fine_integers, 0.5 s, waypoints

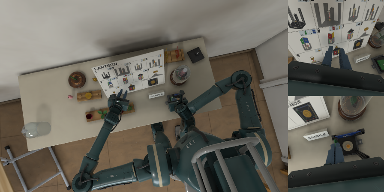R 338 34 882, 41 2 -91, 5 -100 0, 1. L 428 334 949, 69 -33 -64, -41 -91 2, 19. Base. Camera 278 237 1922, 11 -2 -99, -17 -99 0
33765,3429,88156,-30579,-724,-6529,83,42795,33354,94854,26198,-5503,12199,1926,0,0,0

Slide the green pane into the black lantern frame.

33735,3389,87778,-30638,-760,-6536,1283,42791,33346,94795,26202,-5505,12191,1926,-7,15,0
